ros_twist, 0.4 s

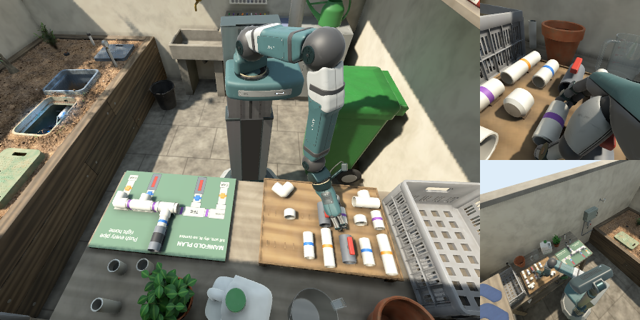R 554 305 960, 7 55 -84, 99 -14 0, 67, tips 15 6 124, 24 89 126, 7 88 125. Base. Camera 877 -55 1732, -61 0 -79, 2 100 -2

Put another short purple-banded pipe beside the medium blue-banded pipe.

twist: {linear: {x: 0.000, y: 0.000, z: 0.000}, angular: {x: 0.00, y: 0.00, z: 0.00}}
gripper: {position: 0.054}
thumb: {thumb_x: 0.000, thumb_y: 0.015, thumb_z: 0.000}
index: {index_x: 0.000, index_y: -0.013, index_z: 0.000}
middle: {middle_x: 0.000, middle_y: -0.016, middle_z: 0.000}
cmd_vel: {linear: {x: 0.000, y: 0.000}, angular: {z: 0.000}}
